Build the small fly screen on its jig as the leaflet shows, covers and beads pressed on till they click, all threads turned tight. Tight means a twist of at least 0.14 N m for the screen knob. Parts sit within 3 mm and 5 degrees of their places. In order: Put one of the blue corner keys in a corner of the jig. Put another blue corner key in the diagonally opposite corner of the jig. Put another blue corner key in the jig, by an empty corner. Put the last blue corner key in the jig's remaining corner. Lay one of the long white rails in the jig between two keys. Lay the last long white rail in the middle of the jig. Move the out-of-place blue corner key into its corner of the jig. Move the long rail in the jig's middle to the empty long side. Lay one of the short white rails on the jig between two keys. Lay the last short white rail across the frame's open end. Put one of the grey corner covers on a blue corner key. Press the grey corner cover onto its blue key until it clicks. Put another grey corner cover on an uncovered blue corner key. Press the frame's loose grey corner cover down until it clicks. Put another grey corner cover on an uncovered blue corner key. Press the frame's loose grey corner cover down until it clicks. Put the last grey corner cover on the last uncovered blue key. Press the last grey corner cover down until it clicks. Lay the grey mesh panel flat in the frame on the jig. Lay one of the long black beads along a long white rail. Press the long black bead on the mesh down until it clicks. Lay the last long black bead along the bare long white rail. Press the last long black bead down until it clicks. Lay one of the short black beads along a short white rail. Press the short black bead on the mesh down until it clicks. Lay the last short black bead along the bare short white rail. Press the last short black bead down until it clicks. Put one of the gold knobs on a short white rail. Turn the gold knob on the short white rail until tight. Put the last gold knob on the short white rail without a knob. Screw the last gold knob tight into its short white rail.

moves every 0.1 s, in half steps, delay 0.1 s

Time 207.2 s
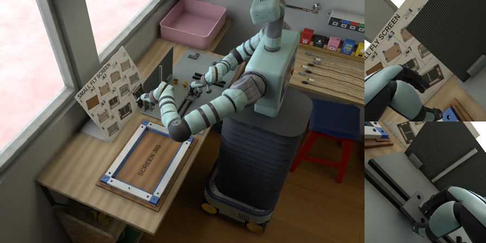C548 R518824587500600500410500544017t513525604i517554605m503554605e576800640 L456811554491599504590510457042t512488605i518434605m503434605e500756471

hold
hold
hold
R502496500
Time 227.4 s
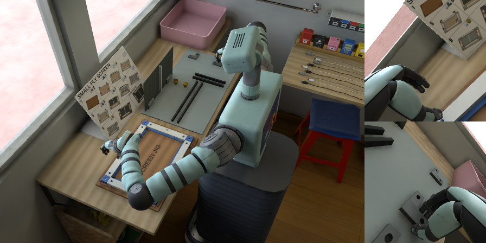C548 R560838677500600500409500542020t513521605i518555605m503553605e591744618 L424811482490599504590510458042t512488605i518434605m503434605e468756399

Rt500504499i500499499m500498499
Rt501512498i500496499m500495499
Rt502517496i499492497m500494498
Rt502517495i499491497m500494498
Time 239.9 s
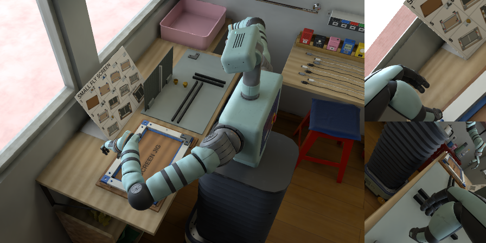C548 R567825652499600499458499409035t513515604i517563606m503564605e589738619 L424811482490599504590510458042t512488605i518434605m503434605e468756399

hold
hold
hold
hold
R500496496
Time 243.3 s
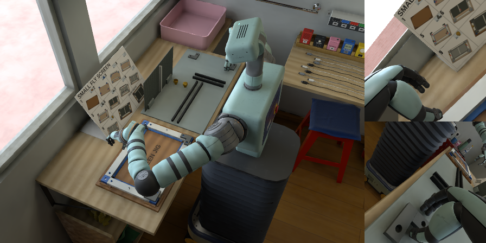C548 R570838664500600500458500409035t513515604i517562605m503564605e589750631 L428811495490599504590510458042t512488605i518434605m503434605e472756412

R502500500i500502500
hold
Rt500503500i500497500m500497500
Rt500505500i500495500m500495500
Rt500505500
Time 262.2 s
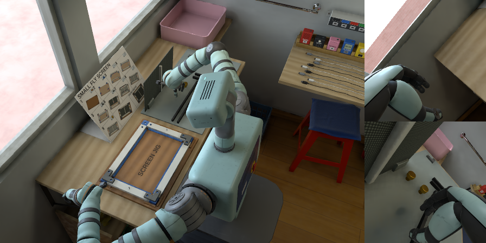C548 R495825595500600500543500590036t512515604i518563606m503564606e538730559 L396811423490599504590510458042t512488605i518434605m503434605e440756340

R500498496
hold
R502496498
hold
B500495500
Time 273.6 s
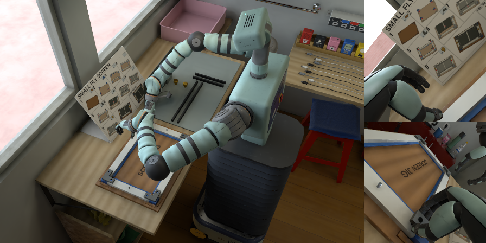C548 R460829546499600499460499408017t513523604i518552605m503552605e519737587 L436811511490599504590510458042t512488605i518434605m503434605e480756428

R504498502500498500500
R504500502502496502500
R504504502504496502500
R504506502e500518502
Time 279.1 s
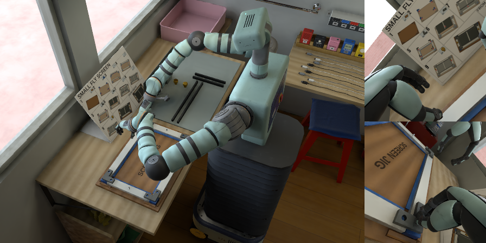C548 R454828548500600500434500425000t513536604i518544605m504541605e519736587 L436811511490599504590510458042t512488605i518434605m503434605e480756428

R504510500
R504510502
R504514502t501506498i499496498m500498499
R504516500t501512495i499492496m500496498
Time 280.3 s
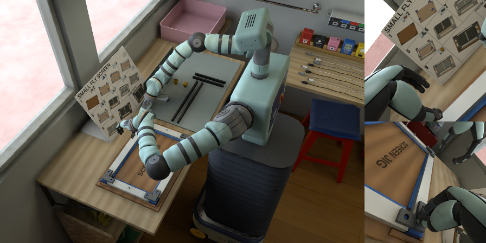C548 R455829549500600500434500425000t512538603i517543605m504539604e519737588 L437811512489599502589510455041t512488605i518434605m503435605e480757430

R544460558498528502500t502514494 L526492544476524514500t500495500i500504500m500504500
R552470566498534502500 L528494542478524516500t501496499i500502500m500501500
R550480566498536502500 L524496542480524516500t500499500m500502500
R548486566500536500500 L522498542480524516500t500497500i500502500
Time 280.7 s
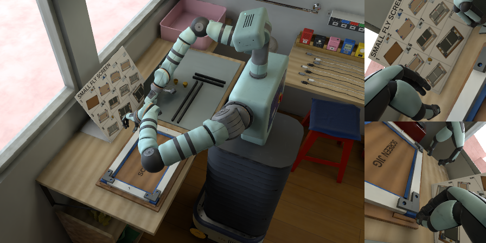C548 R462821560498600499421498439000t512538603i517543605m504539604e524724600 L441811521478597487578510438028t513481604i518440605m503440605e476759438

R546488568500534500500 L520498540480524516500t501492498i500505499m500503499
R546488568498534502500t502511496i500492497m500498499 L520498540480524518500t500498500i500501500m500501500
R548488568498536502500t501502499i501498499m499501500 L522498540482524520500t500502500
R550488568500536502500t500501499i501499499e538486546 L524496540484524520500
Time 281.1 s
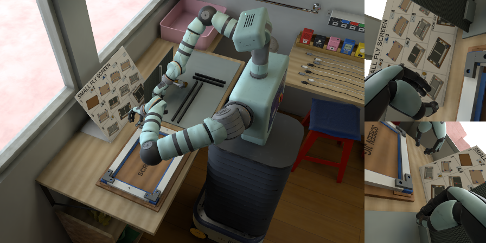C548 R472818575496600498407496463000t512538603i517544605m504540604e533719614 L444811530463590478564508423020t513475603i518443605m503442605e474761448

R548488566500534502500t500500499m499501500e538484538 L524498540484524520500
R546486566500536502500t500501499e540488538 L522498538484524522500
R548488566500536502500e548498546 L522500538486524522500e494504538
R546486566502534502500i500498500e558508554 L522498538488524522500e496498534
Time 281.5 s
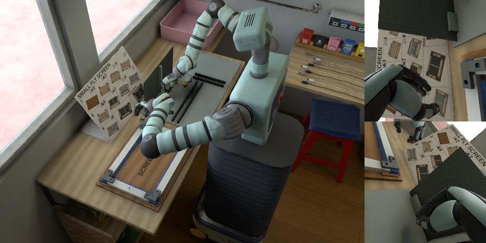C548 R483816590494600499401494490000t513537603i518544605m503541604e542716624 L448811539444580476547506412025t513479604i518442605m503442605e473763456

R546488566502536502500e566516556 L522498538488526524500
R548488566500536502500e566522550 L524500536490526524500
R546488564500534502500e566516542 L522500536492524524500
R544486560502532502500i499498499m501499500e556504530 L520498536494524526500
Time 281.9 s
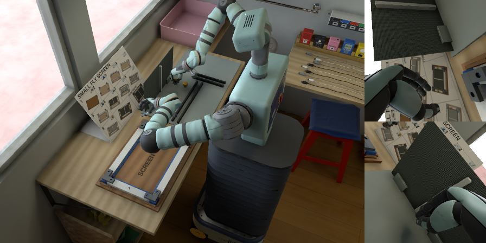C548 R493814605492600501402492517000t513537603i519544606m503541604e557719636 L452811547427566482528505404025t513480604i518442605m503442605e472763464

R542492554502530502500e550510524 L520504534494524526500
R530486546502526502500e542508518 L520496534494524526500
R524494532502518500500e528508512 L520502534496524524500
R512494516500510500500e514502506 L520498534498524526500
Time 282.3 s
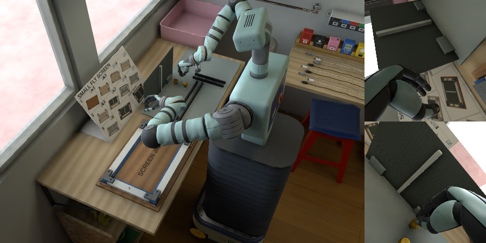C548 R501812617491600504408490538000t513536603i518544605m504541605e569720642 L456811556413549493510503401025t513480604i518442605m503442605e473764470

R504498502 L520500532498524526500
L518500532500524526500
L518500534502526526500
L518500534502526526500
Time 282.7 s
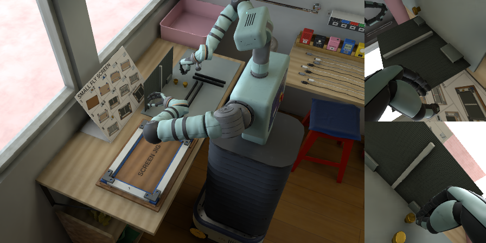C548 R503811619491600504410490543000t513536603i518544605m504541605e572721643 L460810564406533507493502400025t513480604i518442605m503442605e474764475

L518500534504524526500
L518500534506524526500
L516500534506524524500
L516498532508524524500e504498530
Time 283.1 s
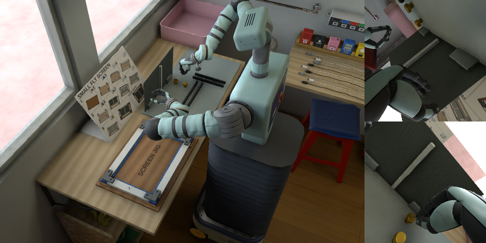C548 R503811619491600504410490542000t513536603i518544605m504541605e571721643 L463811572404514526474501403025t513480604i518442605m503442605e475766481

L516498530508524524500
L510500518504514514500
L504498504
hold
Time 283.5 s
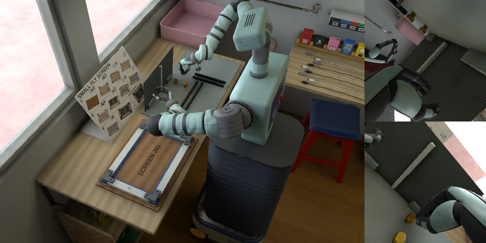C548 R503811619491600504410490542000t513536603i518544605m504541605e572721643 L467811580410495542458500409025t513480604i518442605m503442605e476766486

Rt500503500
hold
L500496498
L500494498
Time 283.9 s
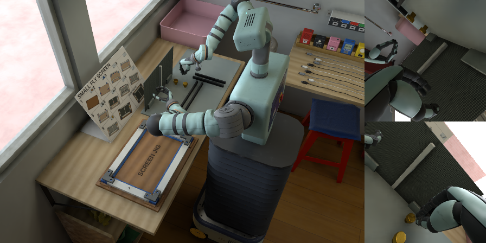C548 R503811619491600504410490542000t513537604i518544605m504541605e572721643 L467811580410495542458500409025t513480604i518442605m503442605e476766486

R498498496t500502499 L500494498
hold
R500496496
hold
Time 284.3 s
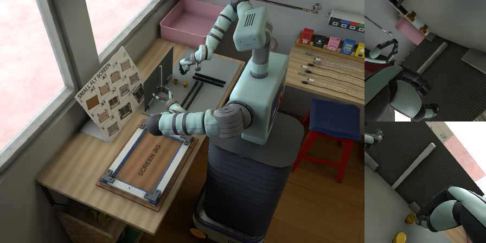C548 R502812619491600504410490542000t513537604i518545605m504541605e571721643 L467810580410495542458500409025t513480604i518442605m503442605e476765486

hold
B500496500
B500484501
B499469502
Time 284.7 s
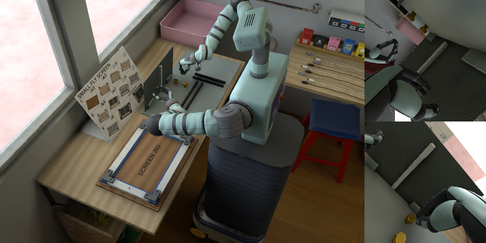C548 R502811619491600504410490542000t513537604i518545605m504541605e571721643 L467810581410495542458500409025t513480604i518442605m503442605e476765486

B499456502
B499450502
B499450502
B499458501
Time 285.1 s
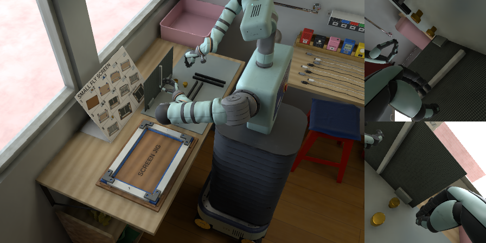C548 R511812638491600504410490542000t513537604i518545605m504541605e579721659 L476810599409495542458500409025t513480604i518442605m503442605e484766502

B499471501
B499487501
L494496484502502500500
hold
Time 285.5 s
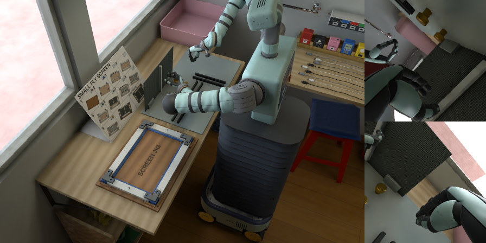C548 R515812647491600504410490541000t513537604i518545605m504541605e583721670 L480810608409495542458500409025t513480604i518442605m503442605e490765512

hold
hold
hold
hold
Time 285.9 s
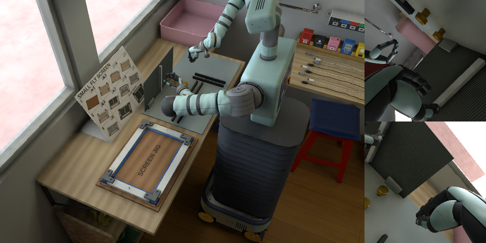C548 R515811645491600504410490541000t513537604i518545605m504541605e584721670 L479810606409495542458500409025t513480604i518442605m503442605e490765512

hold
R500496494502500500500
hold
R502496498500500500500 L500498498
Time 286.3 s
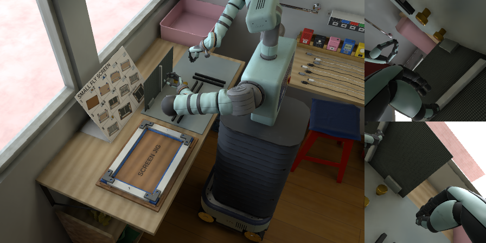C548 R515811646491599504410490541000t513537604i518545605m504541605e584721670 L480810607409495542458500409025t513480604i518442605m503442605e490765512

L494508500
L486518500
L478518502
L472512504
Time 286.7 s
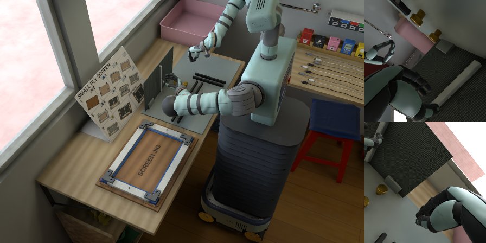C548 R515811646491600504410490542000t513537604i518545605m504541605e584721670 L477813607409495542458500409025t513480604i518442605m503442605e491766513

L474506504
L482500504
L492496502
hold
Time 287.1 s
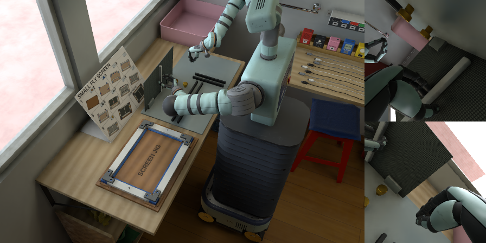C548 R515811646491600504410490542000t513537604i518545605m504541605e584721670 L472815609409495542458500409025t513480604i518442605m503442605e491767514

hold
L500496498
hold
Re508514506
R500498496e524538514 Le500500502
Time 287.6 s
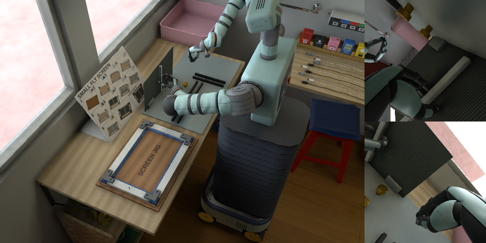C548 R515811646491600504410490542000t513537604i518545605m504541605e584721670 L472815609409495542458500409025t513480604i518442605m503442605e491767514

Re534558518
Re538558518
Re538564514
Re534564510
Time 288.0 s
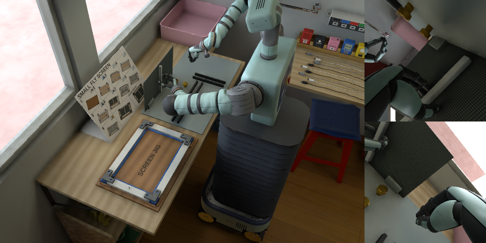C548 R515811646491600504410490542000t513537604i518545605m504541605e590731674 L472814609409495542458500409025t513480604i518442605m503442605e491767514

Re532562506
Re532568502
Re532572498
Re528578492
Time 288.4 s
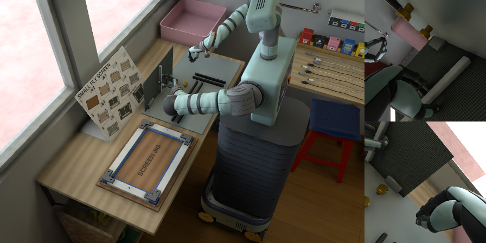C548 R515812646492600504410491542000t513537604i518545605m504541605e598745675 L472815609409495542458500409025t513480604i518442605m503442605e491767514

Re528582488
Re526588480
Re524594470
R500496496e520602460
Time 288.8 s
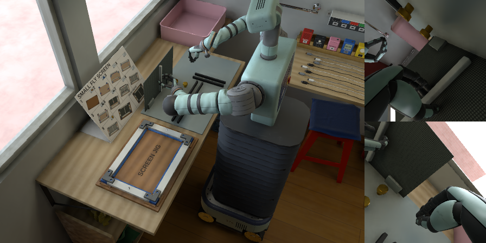C548 R515812646492600504409491541000t513537604i518545605m504541605e604763673 L472815609409495542458500409025t513480604i518442605m503442605e491767514

Re514606448
R500496498e508608434
Re500606420
R500496498e494592418
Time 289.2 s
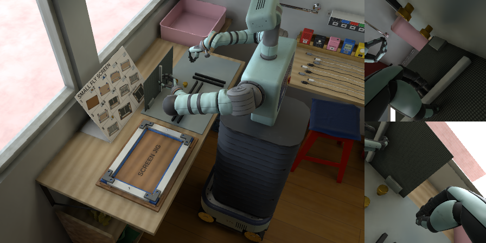C548 R515811646491600504409491541000t513537604i518545605m504541605e608785662 L472814609409495542458500409025t513480604i518442605m503442605e491767514

R500496498e492552448
Re494516484
hold
hold
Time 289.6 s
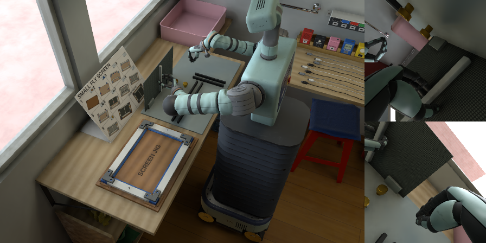C548 R515811646491600504410490542000t513537604i518545605m504541605e607798650 L472815609409495542458500409025t513480604i518442605m503442605e491767514

hold
Lt500496500i500504500m500505500
hold
Lt500496500i500504500m500505500
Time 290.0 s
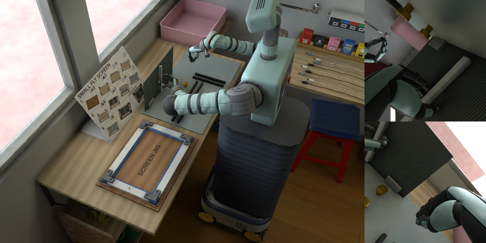C548 R515811646491600504410490542000t513537604i518545605m504541605e607798651 L472814609409495542458500409022t513478604i518443605m503444605e491767514

Lt500497500i500504500m500505500
Lt500497500i500504500m500505500
Lt500497500i500505500m500499500
Lt500497500i500505500m500498500
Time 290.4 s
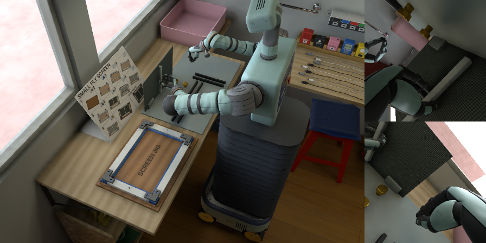C548 R515811646491600504410490542000t513537604i518545605m504541605e607798651 L472815609409495542458500409013t513474604i518448605m503449606e491767514

Lt500497500i500505500
Lt500496500i500499500
Lt500495499i500504499m500503499
Lt501488496i499509496m501506498
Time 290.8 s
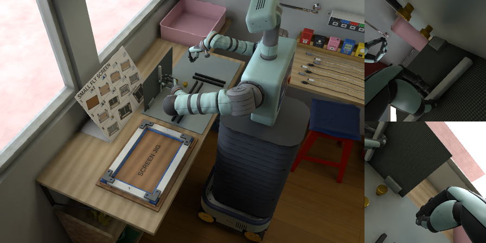C548 R515811646491600504410490542000t513537604i518545605m504541605e607798651 L472814609409495542458500409011t513472605i518450606m503447606e491767514

Lt502482492i499515494m501508497
R508496510 L502492498t502481492i499515493
R518496530 L504482498t502481492i499515494m500506498
R528496552 L506472498
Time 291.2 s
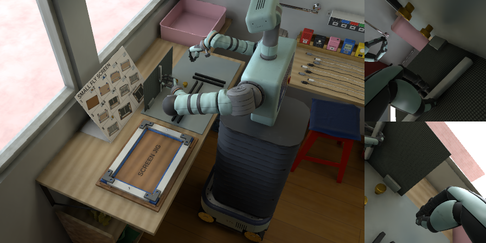C548 R516811648491600504410490541000t513537604i518545605m504541605e608797651 L472814609409495542458500409007t513470604i518451605m504450604e491767514

R538498570500500502500 L504462498e490476498
R542496578 L504456498i500515494e488470498
R544496580 L504456496e488472496
R540496574 L500458480500500496500e484466478
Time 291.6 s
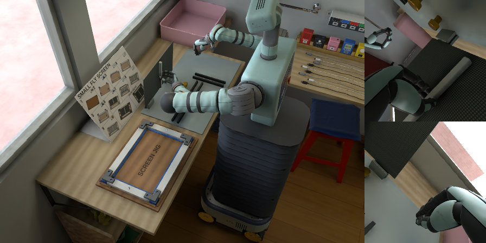C548 R524811664490599504410490541000t513537604i518545605m504541605e619792656 L473806609409495542458500409007t513470604i518451605m504451605e489762513

R532496564i500497499 L498458454496500490500e478454456
R526496548 L494466426492500480500e476444432
R520496534 L492480406488500470500e480440416
R514496520 L490488396486500468500e486436408
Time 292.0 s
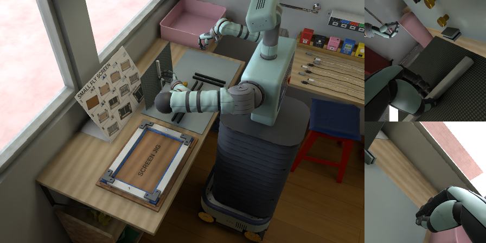C548 R531811677490599504410490541000t513537604i518544605m504541605e628787658 L472799598410508542458500409007t513470604i519452605m504451605e484752504

L490494394484500466500e494434408
L488496394484500466500e504434408
R500496500 L488496396484500466500e514434408
L488496396484500464500e524440408
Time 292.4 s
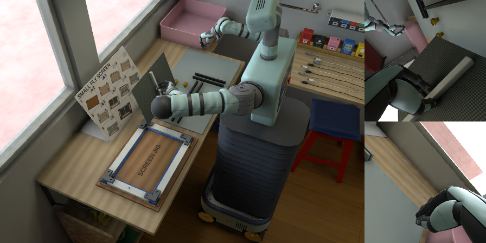C548 R532811679490599504410490541000t513537604i518544605m504541605e629786659 L470799575415535540457500410007t513470604i519452605m504451605e483737483

L488496394484500464500e532444412
L488496394484500466500
L486496394484500466500
L486498394484500464500
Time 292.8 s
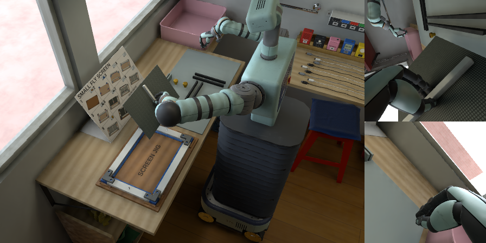C548 R532811679490599504410489541000t513537604i518544605m504541605e629786658 L468799552428560535457500410007t513470604i519452605m504451605e490725463

L486498396482500464500
L486498396482500464500
L486498396484498464500
L486498396484498466500
